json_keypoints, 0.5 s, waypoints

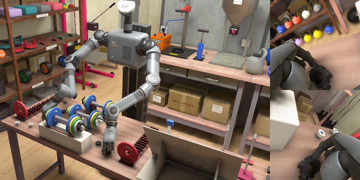R 685 -195 21, 0 0 -100, 81 -59 0, 24, tips 17 18 124, 26 74 125, 6 44 75, -13 40 66. L 728 301 19, -1 0 -100, -88 -48 1, 23, tips 17 -19 124, 26 -74 125, 6 -44 74, -13 -40 66. Base. Camera 1702 997 972, -79 -44 -43, -50 86 5
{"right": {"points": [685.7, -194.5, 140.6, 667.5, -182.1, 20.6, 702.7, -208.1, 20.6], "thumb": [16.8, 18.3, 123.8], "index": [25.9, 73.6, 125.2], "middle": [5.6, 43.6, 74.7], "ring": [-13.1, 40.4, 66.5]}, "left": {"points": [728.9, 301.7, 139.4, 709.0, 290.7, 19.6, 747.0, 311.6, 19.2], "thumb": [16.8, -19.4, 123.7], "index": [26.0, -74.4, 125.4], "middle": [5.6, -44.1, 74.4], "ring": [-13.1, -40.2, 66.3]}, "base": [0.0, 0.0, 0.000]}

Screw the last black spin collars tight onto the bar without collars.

{"right": {"points": [685.6, -194.6, 140.6, 673.6, -186.7, 20.6, 696.5, -203.6, 20.6], "thumb": [17.4, 28.0, 121.9], "index": [24.8, 61.8, 122.8], "middle": [5.6, 43.6, 71.8], "ring": [-13.1, 40.4, 63.5]}, "left": {"points": [728.9, 301.5, 139.5, 715.8, 294.3, 19.6, 740.1, 307.7, 19.4], "thumb": [18.3, -34.3, 119.7], "index": [24.9, -56.7, 120.7], "middle": [5.6, -44.1, 71.4], "ring": [-13.1, -40.2, 63.3]}, "base": [0.0, 0.0, -0.001]}
